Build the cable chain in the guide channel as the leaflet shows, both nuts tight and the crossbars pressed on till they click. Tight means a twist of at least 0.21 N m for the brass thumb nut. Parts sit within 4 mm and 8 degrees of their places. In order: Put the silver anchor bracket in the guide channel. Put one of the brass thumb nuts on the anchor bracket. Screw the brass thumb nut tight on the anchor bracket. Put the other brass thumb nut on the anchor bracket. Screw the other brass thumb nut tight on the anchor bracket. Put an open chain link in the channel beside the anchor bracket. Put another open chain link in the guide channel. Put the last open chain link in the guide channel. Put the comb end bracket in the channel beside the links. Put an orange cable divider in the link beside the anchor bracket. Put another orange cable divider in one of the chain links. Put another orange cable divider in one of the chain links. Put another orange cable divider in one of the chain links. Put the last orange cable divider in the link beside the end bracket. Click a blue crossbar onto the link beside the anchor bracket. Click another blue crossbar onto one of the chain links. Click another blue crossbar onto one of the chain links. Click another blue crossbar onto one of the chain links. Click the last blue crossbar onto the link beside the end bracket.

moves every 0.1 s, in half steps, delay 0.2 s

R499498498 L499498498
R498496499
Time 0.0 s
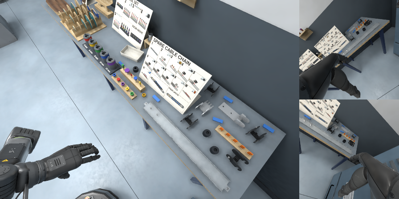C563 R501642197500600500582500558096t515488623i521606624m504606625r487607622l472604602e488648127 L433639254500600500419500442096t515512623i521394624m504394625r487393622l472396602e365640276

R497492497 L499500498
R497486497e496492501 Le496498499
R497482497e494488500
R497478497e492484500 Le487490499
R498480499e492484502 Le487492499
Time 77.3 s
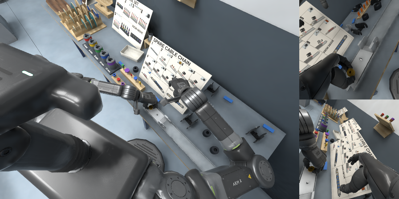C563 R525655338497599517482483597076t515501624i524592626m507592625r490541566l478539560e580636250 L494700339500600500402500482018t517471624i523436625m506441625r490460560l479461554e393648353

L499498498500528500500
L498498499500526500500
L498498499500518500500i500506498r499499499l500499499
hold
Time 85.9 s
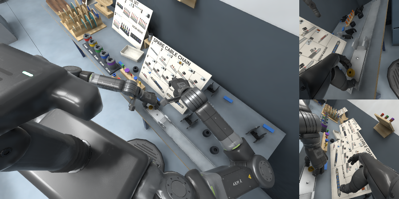C563 R525655338497598517482483597076t515501624i524592626m507592625r490541566l478539560e580636250 L494700339500600500400500502040t515481624i524425625m506426625r490460566l478460559e394642357

L498500499500452500500m500499500
L498500499501448502500
L499500498501448502500
L499500498500448500500
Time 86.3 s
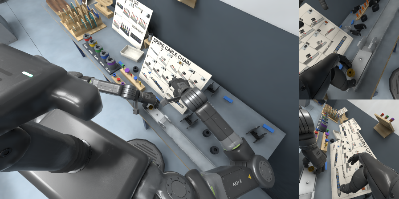C563 R525655338497598517482483597076t515501624i524592626m507592625r490541566l478539560e580636250 L494700339500600500404500470040t515481624i524426625m507426625r490460566l479461559e394650351

L500500500500448500500
L499500498500448500500m499500500e529534476
L499500498502450501500
L498500499502452501500
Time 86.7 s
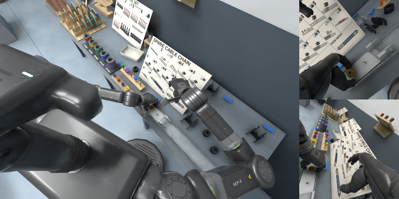C563 R525655338497598517482483597076t515501624i524592626m507592625r490541566l478539560e580636250 L494700339500600499422500437040t515481624i524426625m506425625r490460566l479461560e398658346

L499500498500458500500
L498500499500470500500
L498500499500484500500m500503499
hold
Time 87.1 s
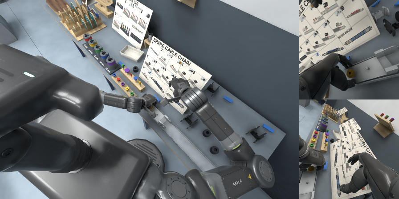C563 R525655338497598517482483597076t515501624i524592626m507592625r490541566l478539560e580636250 L494700339500600500444500417042t515481624i524426625m506423626r490460566l479461560e404663340

Lm500504499
Lm500505499
L497500497501502502500
L496498495m500506499
Lt499500500
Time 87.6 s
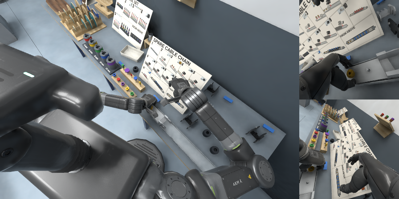C563 R525655338497598517482483597076t515501624i524592626m507592625r490541566l478539560e580636250 L494700339500600500446500416042t515481624i524426625m506423626r490460566l479461560e405664340

L496500495m500507498
Lm501500500
L498498499m500497501
hold
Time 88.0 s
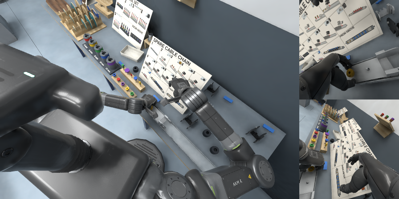C563 R525655338497598517482483597076t515501624i524592626m507592625r490541566l478539560e580636250 L494700339499600500445500416038t515480624i524426625m506429624r490460566l479461560e405664340

Lt500496500i500505500m500504500
Lt500495500m500505500
L498498501500510500500i500505500m500505500
L498498501500524500500t500496500i500505500m500505500
L498498501500534500500t500496500m500505500
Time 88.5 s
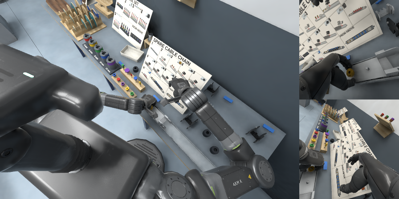C563 R525655338497598517482483597076t515501624i524592626m507592625r490541566l478539560e580636250 L494700338499600500445500417031t515477624i524430625m506431625r490460566l479461560e404664340

L498498499500538500500t500496500i500505500m500505500e474472526
L500498500499538498500t500496500i500505500m500505500
L500500500499538498500t500496500i500501500m500499500
L498500499500536500500t500494499i500503499m500502499
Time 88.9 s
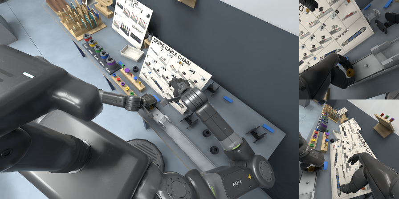C563 R525655338497598517482483597076t515501624i524592626m507592625r490541566l478539560e580636250 L494700339499600500426500433023t515473624i524435626m506436625r490460566l479461560e399658345

L498500499500532500500t501483495i499508498m500507497r500500498l500500498
L499500498500530500500t502474490i498514495m499514494r500500497
L499500498500530500500t501479493i498511497m499511496l501500497
L499498498498530501500t500481494i498510497m500509496r500500497
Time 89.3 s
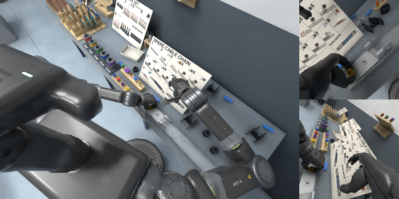C563 R525655338497598517482483597076t515501624i524592626m507592625r490541566l478539560e580636250 L494700339499600500412500453019t516471624i524436625m506437625r490460565l479461558e396654349

L500498500498528501500t500480493m500509496r500500497l501499497
L500498500499528498500t500481494r500500497
L498498499499528498500r500500497l500500498
L498498499500530500500t500478492i498511496m500510496r500499497l500500498e497472519
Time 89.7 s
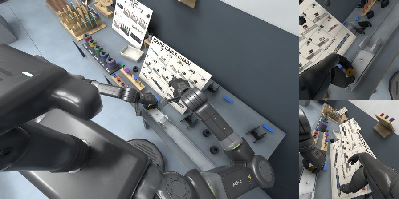C563 R525655338497599517482483597076t515501624i524592626m507592625r490541566l478539560e580636250 L494700339499600500405499470019t516471624i524436625m506438625r490460562l479461556e394650351

L500498500500528500500t500481494i499510497m501509497l500500498
L500498500500528500500r500499498l500499498
L499498498500528500500r500499498
L499498498500524500500t499481493i498509497m500509496l500499499
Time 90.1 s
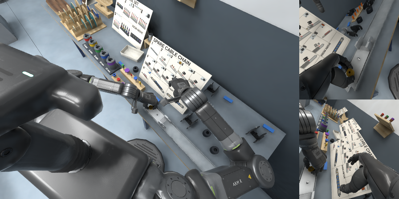C563 R525655338497598517482483597076t515501624i524592626m507592625r490541566l478539560e580636250 L494700339499600500400499490018t516470624i524436625m505438625r490459558l479460553e394645355

Lr500499499l500499499
Lr499499499
Lr499498499
hold
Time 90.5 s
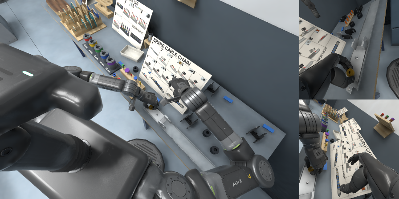C563 R525655338497599517482483597076t515501624i524592626m507592625r490541566l478539560e580636250 L494700339499600500400499506019t515471624i524437625m506437625r490458556l478459551e394642357

Lt500490498i499504499m500504499r501500500
Lt501500500i500501500m500501500
Lt500501500i500499500m500499500r500501500
Lt500501500i500498500m500498500
Lt500501500i500498500m500498500
Lt500502500i500497500m500497500
Lt499508500i500492500m500490500r500500503l501502502
Lm500489500r500501503l501502505
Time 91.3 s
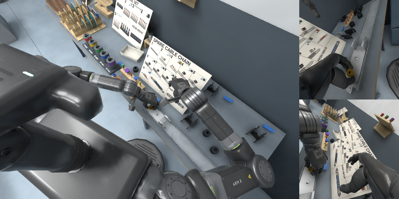C563 R525655338497599517482483597076t515501624i524592626m507592625r490541566l478539560e580636250 L494700339499600500400499506025t516474624i524433625m506434625r490458556l478458551e394642357

Lt500505500m500494500r500502507l500501504
Li499498500m500498500r500501505l500501503
Lr500500504l500500502
Lr500500502
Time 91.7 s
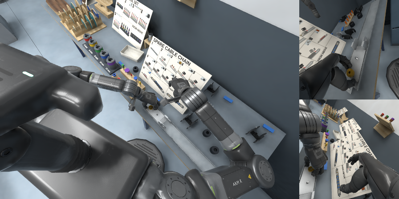C563 R525655338497598517482483597076t515501624i524592626m507592625r490541566l478539560e580636250 L494700339499600500400499506040t515481624i524426625m506425625r490460562l478460555e394642357

Lr500500502l500500502
Lr500500502
L498500499500490500500l500500502
L498500499500474500500l501500502
L498498499500460500500m500501500
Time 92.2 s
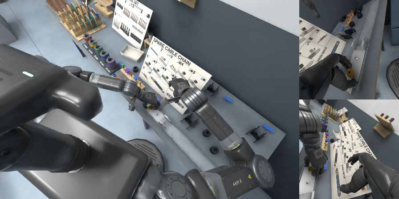C563 R525655338497599517482483597076t515501624i524592626m507592625r490541566l478539560e580636250 L494700339499600500400499503041t515481624i523426625m506425625r490460566l478461558e394642357

L498498501500452500500
L499498498502448499500
L501500498502448499500e515538473
L499500498500448500500
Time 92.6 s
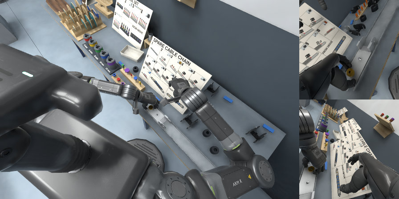C563 R525655338497599517482483597076t515501624i524592626m507592625r490541566l478539560e580636250 L494700339500600500404499471040t515481624i523426625m506426625r490460566l479461560e394650352

L499498498500448500500
L499498498501448502500
L499498498502448501500m500499500
L498500501502452501500
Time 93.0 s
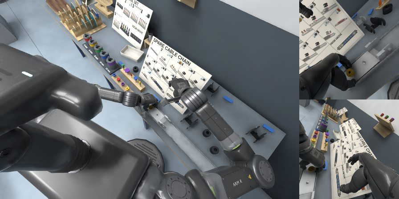C563 R525655338497598517482483597076t515501624i524592626m507592625r490541566l478539560e580636249 L494700338500600499422499438040t515481624i523426625m506426625r490460566l479461560e398658346

L498500499500458500500e532524479
L499498498500470500500
hold
hold
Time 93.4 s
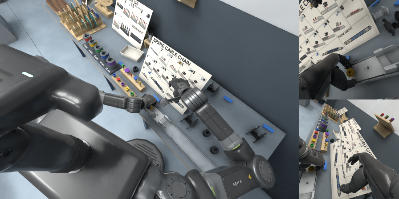C563 R525655338497599517482483597076t515501624i524592626m507592625r490541566l478539560e580636250 L494700338500600500444500417041t515481624i523426625m506425625r490460566l479461560e404663341

hold
L500498500500500500500
hold
hold
hold
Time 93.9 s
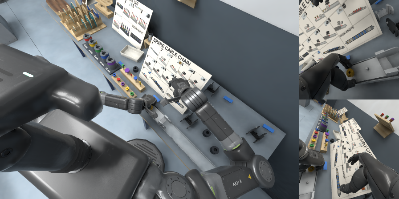C563 R525655338497598517482483597076t515501624i524592626m507592625r490541566l478539560e580636250 L494700339499600500445499417041t515481624i523426625m506425625r490460566l479461560e405663341

Lt500495500i500505500m500505500
hold
Lt500495500i500505500m500505500
Lt500496500i500505500m500505500
Lt500496500i500505500m500505500
Lt500496500i500505500m500505500
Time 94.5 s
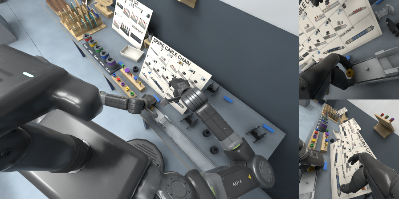C563 R525655338497598517482483597076t515501624i524592626m507592625r490541566l478539560e580636250 L494700339499600500445499417030t515476624i523431625m506431625r490460566l479461560e405663341

Lt500501500i500505500m500505500
Li500505500m500505500
L498500501500508500500t500494499i500503499m500502499
L498500499500522500500t501481495i499508497m500507496r500500498l500500498
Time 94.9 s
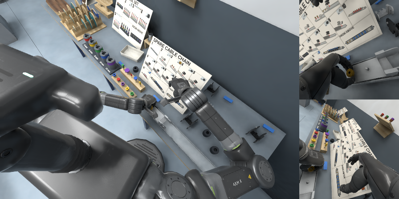C563 R525655338497598517482483597076t515501624i524592626m507592625r490541566l478539560e580636250 L494700339500600500445500417023t515475625i524436626m506436626r490460566l479461560e405663341

L497500497500534500500t502471490i498512495m499511494r500500497
L498498499500538500500t502470489i498514495m499512494r500500497l501500497
L499498498500540500500t501479493i498511496m500508496r500500497
L499498498500540500500t501481494m500508497r500500497l501499497
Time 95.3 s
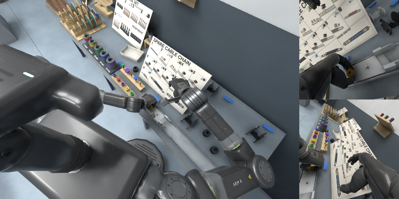C563 R525655338497598517482483597076t515501624i524592626m507592625r490541566l478539560e580636250 L494700339499600500431500427019t516472624i524437625m506438624r490460564l479461558e401660344

L499498498500536500500r500500497e480470524
L500498500500532500500r500500497l500500498
L500498500499530498500m500508497r500499497l500500498
L498498499499528498500i499510497l500500498
